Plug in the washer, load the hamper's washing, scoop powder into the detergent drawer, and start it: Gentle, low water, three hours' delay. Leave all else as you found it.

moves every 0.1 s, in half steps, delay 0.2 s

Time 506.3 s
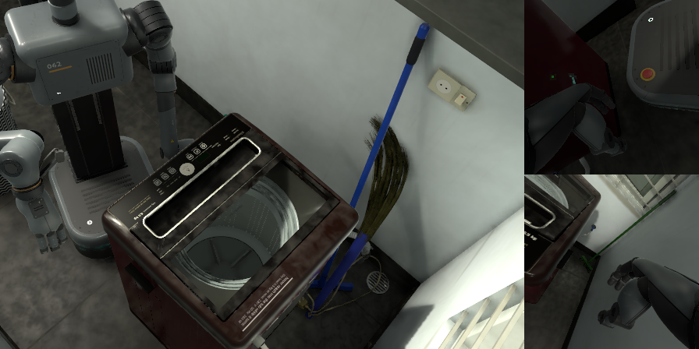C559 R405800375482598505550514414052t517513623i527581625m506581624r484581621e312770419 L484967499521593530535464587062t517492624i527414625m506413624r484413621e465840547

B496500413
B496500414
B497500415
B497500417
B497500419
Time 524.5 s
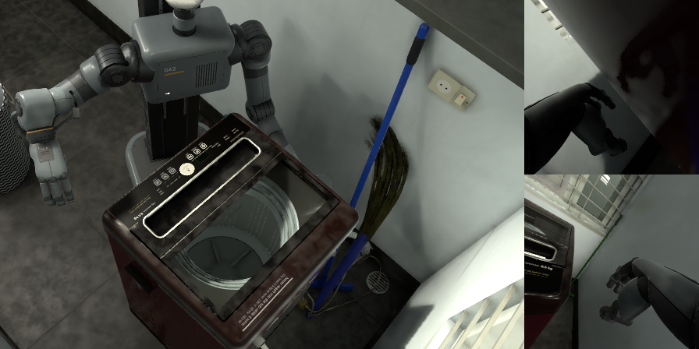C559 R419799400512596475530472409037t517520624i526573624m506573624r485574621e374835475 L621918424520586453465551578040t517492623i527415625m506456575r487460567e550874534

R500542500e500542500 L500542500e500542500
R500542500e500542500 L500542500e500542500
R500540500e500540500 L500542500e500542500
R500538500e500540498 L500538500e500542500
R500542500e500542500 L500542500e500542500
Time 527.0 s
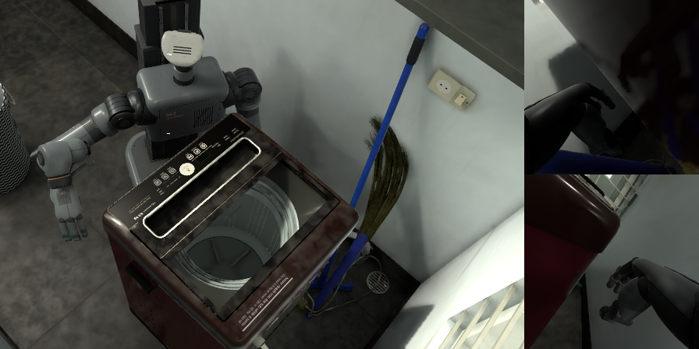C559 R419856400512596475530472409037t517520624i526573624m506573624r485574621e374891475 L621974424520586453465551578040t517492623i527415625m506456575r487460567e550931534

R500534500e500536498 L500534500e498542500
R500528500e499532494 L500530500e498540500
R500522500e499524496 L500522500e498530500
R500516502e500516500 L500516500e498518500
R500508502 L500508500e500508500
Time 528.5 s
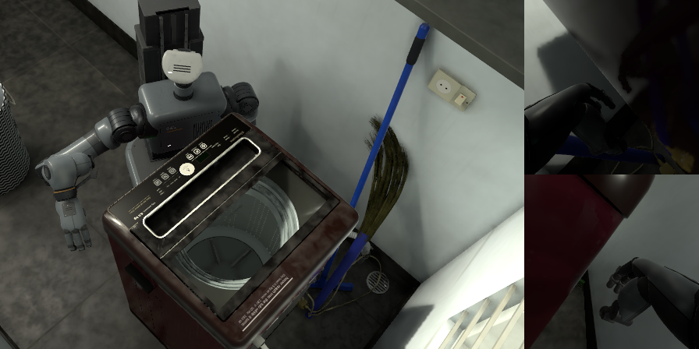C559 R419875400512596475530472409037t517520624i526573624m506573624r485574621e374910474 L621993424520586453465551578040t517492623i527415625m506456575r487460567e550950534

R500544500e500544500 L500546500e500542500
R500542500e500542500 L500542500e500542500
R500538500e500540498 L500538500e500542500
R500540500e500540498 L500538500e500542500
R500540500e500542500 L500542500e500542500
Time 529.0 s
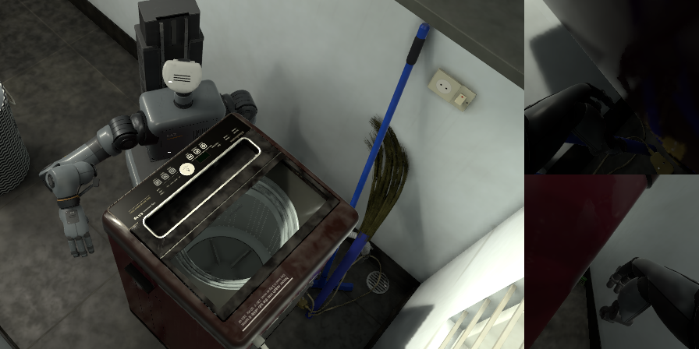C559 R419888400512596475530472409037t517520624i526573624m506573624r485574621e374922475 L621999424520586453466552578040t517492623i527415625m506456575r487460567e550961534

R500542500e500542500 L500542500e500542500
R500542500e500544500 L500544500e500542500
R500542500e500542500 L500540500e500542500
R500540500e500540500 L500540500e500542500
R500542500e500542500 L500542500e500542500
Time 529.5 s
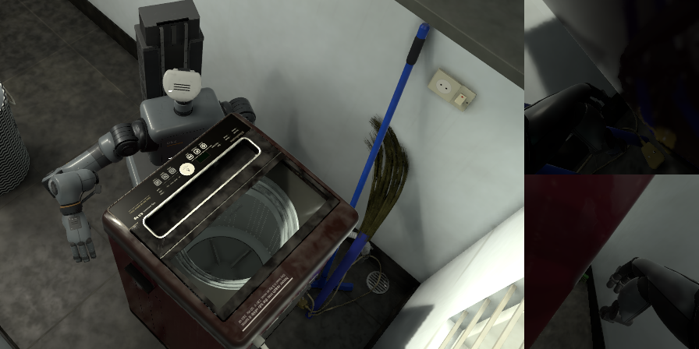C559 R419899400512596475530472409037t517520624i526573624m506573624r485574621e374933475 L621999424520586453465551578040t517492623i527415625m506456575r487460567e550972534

R500542500e500542500 L500544500e500542500
R502536500e500538498 L500536500e498542500
R500524500e499528494 L500524500e496540501
R500512500 L500512500e496524501
hold
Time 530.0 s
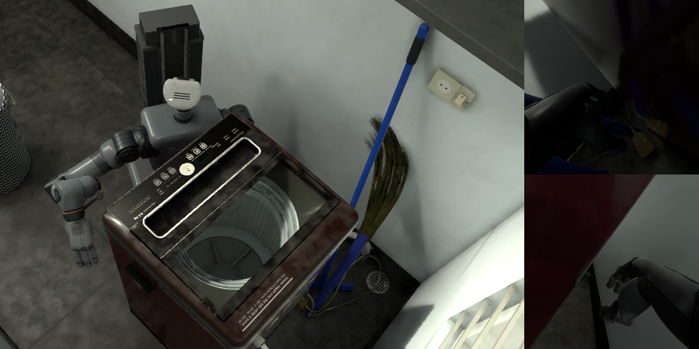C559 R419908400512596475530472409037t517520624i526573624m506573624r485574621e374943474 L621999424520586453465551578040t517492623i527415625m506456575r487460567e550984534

R500500502
hold
hold
L503518492498502498500
L508536483493502497500
L509544479493502497500
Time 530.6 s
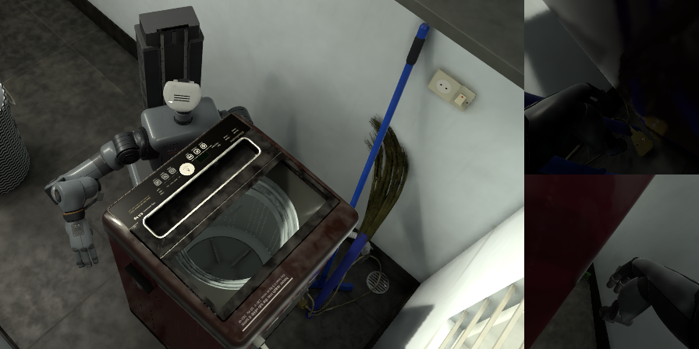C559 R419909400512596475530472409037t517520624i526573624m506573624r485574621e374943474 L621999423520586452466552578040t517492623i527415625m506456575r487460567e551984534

L507542479493502497500
L507540479493502497500
L510540482493502497500
L509524491
hold
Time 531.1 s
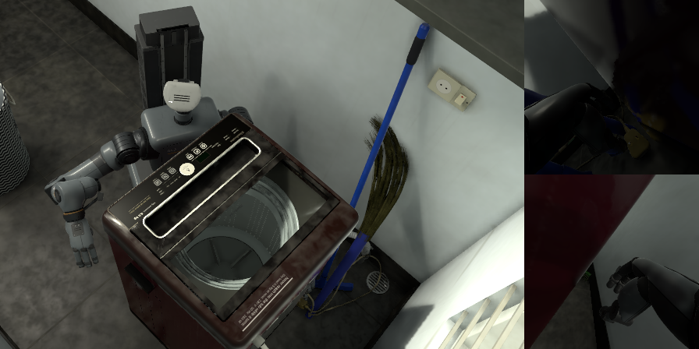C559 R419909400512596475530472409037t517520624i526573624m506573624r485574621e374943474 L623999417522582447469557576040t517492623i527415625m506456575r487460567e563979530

hold
L500500500
hold
hold
R500502500
R500510500e500512500 L500510500e498510500
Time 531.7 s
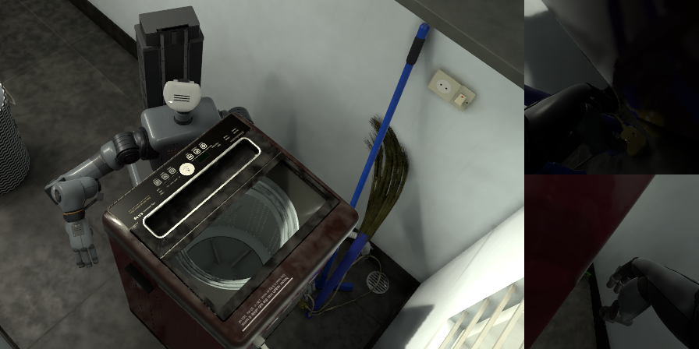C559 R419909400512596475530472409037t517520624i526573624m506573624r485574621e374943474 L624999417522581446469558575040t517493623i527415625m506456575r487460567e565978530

R500526500e500526500 L500526500e498526500
R500536500e500536500 L498536500e498538500
R500534500e500534500 L498534500e498536500
R500520500e500522500 L500522500e500524500
hold
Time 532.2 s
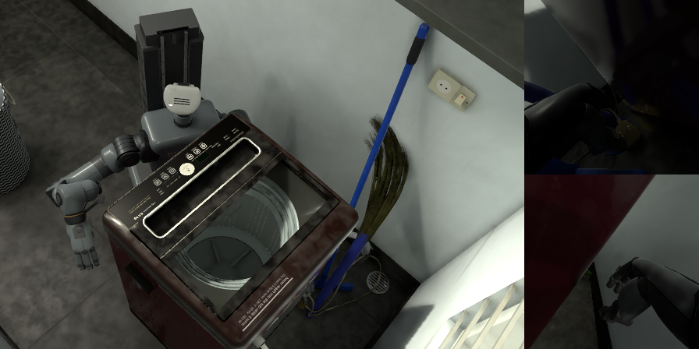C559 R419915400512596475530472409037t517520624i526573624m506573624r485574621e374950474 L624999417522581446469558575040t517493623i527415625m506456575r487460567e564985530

hold
hold
hold
hold
L498516488
L501530480498500502500e539468462
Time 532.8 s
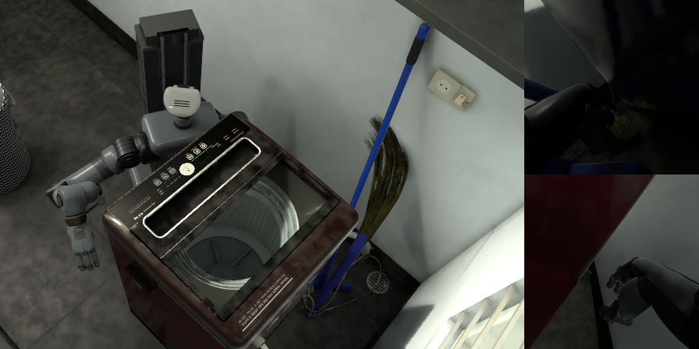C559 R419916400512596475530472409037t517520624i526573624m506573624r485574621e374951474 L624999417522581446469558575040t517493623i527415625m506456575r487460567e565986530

L508530485e539466458
L511522494
L507516495
L507512495
L506508497
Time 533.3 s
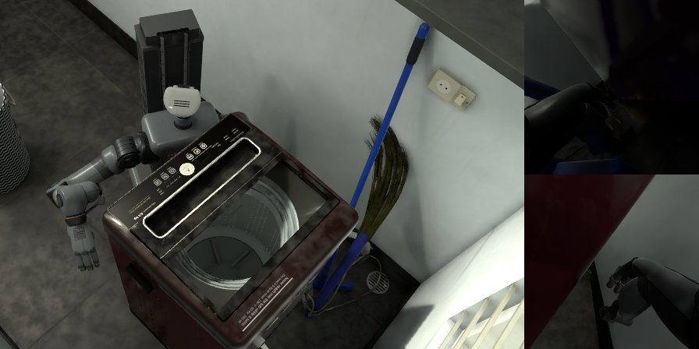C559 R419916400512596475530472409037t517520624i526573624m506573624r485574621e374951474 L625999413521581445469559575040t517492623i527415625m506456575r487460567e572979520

L504510499
Lt498500500
L498510502500500498500
hold
Lt496500500
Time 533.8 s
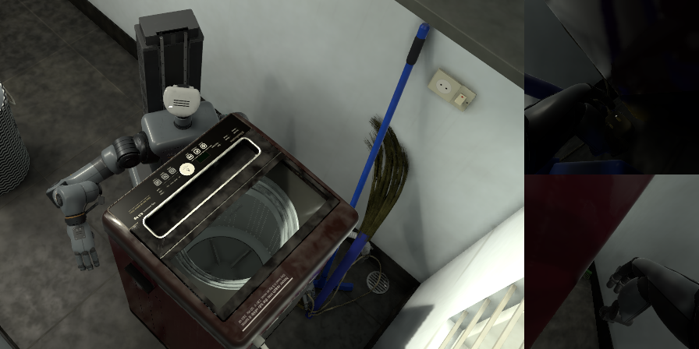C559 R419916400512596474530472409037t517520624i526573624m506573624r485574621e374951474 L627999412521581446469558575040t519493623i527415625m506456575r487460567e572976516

Lt496501501
hold
hold
Lt497504500i500501500
Lt499504499i499506500
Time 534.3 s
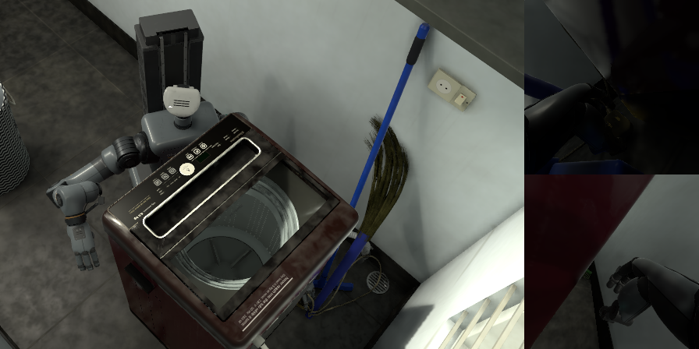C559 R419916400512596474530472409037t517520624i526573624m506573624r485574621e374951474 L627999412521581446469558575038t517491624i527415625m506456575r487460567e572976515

hold
Lt500504500i499506501
Li500505500
Li500505500
Lt500501500i500501500
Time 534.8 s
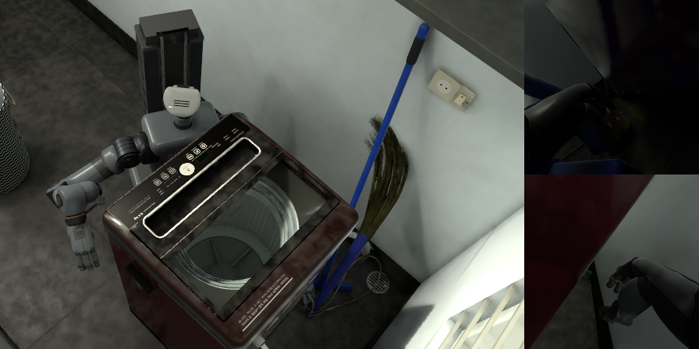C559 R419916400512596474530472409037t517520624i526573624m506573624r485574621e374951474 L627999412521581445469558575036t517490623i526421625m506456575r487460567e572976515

Lt500493500i499507499m500500499r500500499
Lt501486499i499514498m500500497r500500497
Lt501482498i499519496
Lm500500497r500500497
Lt501482498i498521496m500500497r500500497
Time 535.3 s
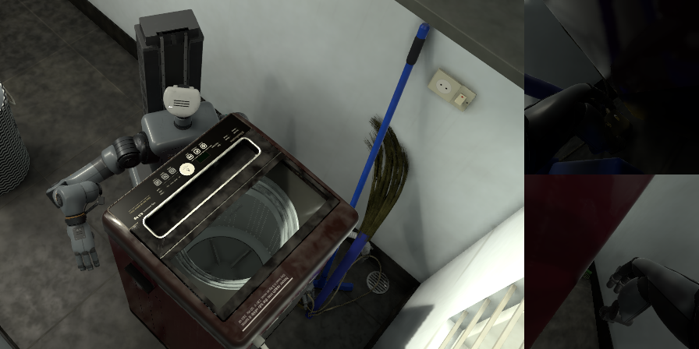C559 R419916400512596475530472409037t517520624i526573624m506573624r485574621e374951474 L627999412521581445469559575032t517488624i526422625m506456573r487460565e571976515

Lm500500497r500500497
Lm500500497r500500497
hold
Lt502482498m500500497r500500497
hold
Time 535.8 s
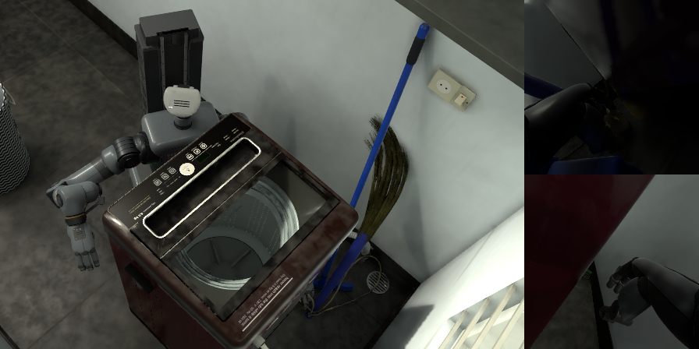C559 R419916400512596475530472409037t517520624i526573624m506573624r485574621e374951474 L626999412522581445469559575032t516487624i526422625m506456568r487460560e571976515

Lm500500497r500499498
L492504503t503480497i498523495m500500497
L491500505r500499499
L489490510m500499498r500499499
L488476514r500499499
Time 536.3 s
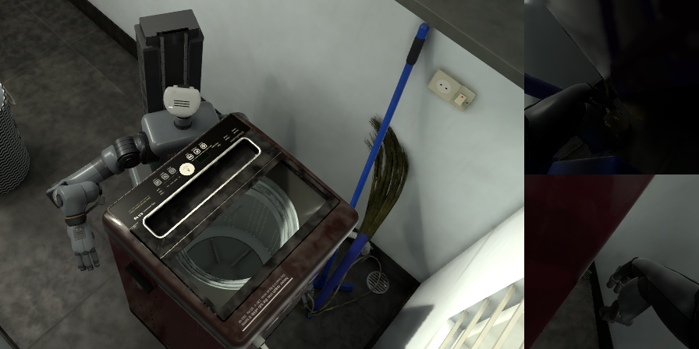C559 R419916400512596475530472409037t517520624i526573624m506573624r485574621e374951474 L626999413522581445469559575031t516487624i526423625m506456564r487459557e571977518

L490456514500502500500
L492440517
L497426519
L500418516
L509408505
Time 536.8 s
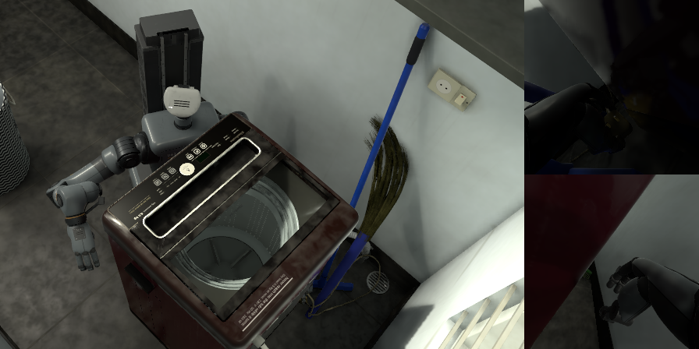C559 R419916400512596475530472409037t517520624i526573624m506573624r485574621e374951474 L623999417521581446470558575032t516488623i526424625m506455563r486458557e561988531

L515402492
L522398483e507496491
L525396478t504478497r500499500e529488494
L529398478e537484489
L533398475e533480477
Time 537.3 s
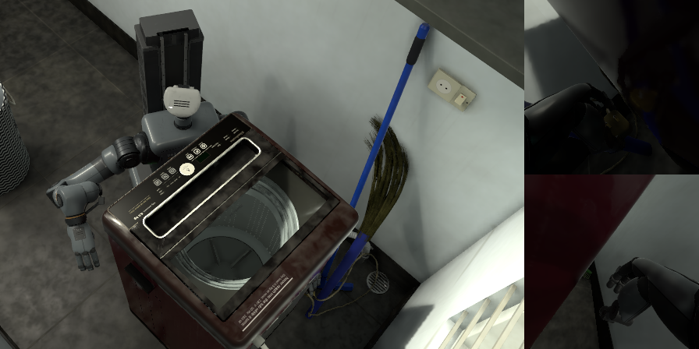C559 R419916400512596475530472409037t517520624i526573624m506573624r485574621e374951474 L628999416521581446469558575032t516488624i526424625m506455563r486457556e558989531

L535400477e532478471
L535398479e534474471
L530398482500498498500e535472473
L524396486e531474475
L516394496
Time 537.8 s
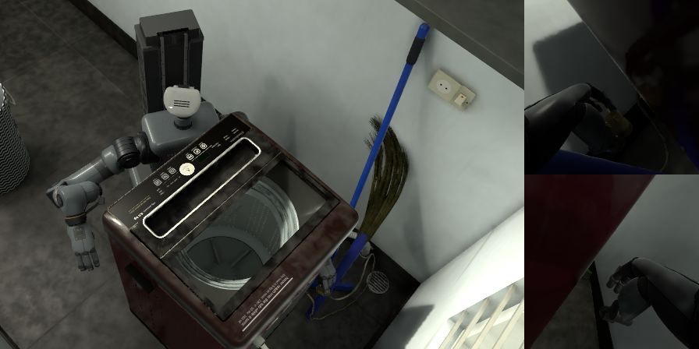C559 R419916400512596475530472409037t517520624i526573624m506573624r485574621e374951474 L637990410521581446469559575032t516488624i526424625m506455563r486457557e568983524

L507390503
L499388510
L492392515
L486400516
L484414516
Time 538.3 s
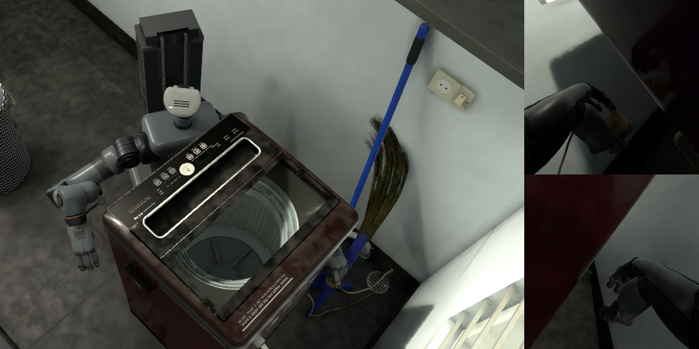C559 R419916400512596475530472409037t517520624i526573624m506573624r485574621e374951474 L638961411522581446469559575032t516488624i526424625m506455563r486457557e574977520

L488442512
L495474507
hold
hold
hold
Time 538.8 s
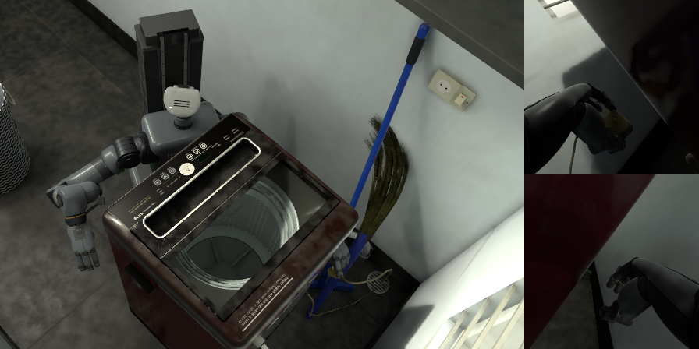C559 R419916400512596475530472409037t517520624i526573624m506573624r485574621e374951474 L635948414522581446469559575032t516488624i526424625m506455563r486457557e577974519

hold
hold
hold
hold
hold
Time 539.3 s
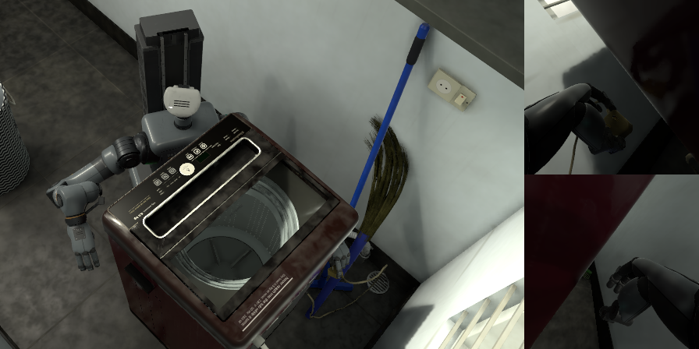C559 R419916400512596475530472409037t517520624i526573624m506573624r485574621e374951474 L635948414522581445469559575032t516488624i526424625m506455563r486457557e577974519

hold
hold
hold
hold
hold
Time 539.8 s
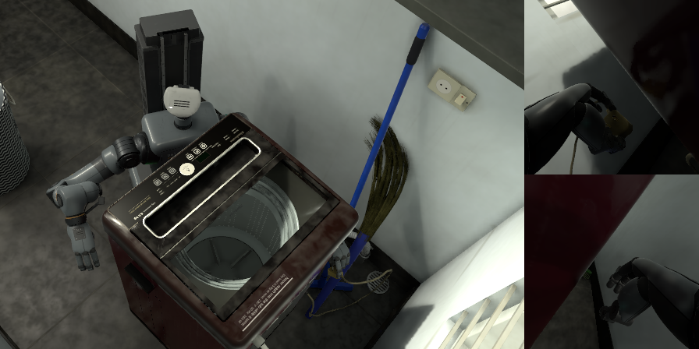C559 R419916400512596475530472409037t517520624i526573624m506573624r485574621e374951474 L635948414522581446469559575032t516488624i526424625m506455563r486457557e577974519

hold
hold
hold
Lt505478497
hold
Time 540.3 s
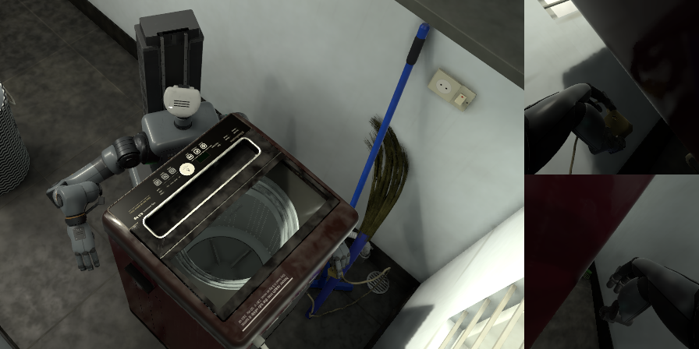C559 R419916400512596475530472409037t517520624i526573624m506573624r485574621e374951474 L635948414522581446469559575032t516488624i526424625m506455563r486457557e577974519

R500498500 L500496500
R500492500e500492500 L500492500e495492497
R500484500e500484502 L500484500e495484497
R500478502e500478502 L500478500e498478498
R500474502e500474502 L500472500e500472500
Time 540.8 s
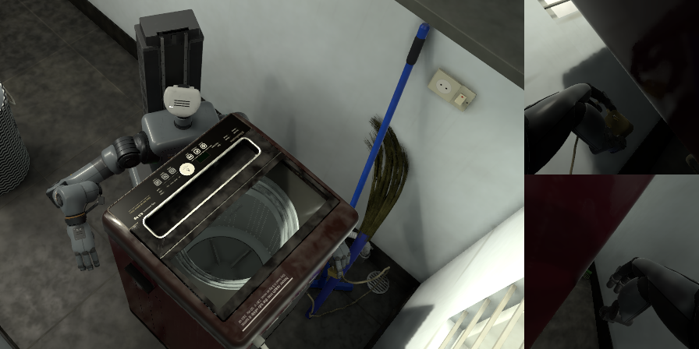C559 R419914400512596475530472409037t517520624i526573624m506573624r485574621e374949474 L635946414522581445469559575033t518488624i526424625m506455563r486457557e576972518

R500466500e500468500 L498466500e500466500
R500460500e500460500 L498458500t502478497e500460500
R500454500e500456498 L500454500e502456500
R500448500e499452496 L500448500e504454497
R500450500e499452496 L500448502e504456497
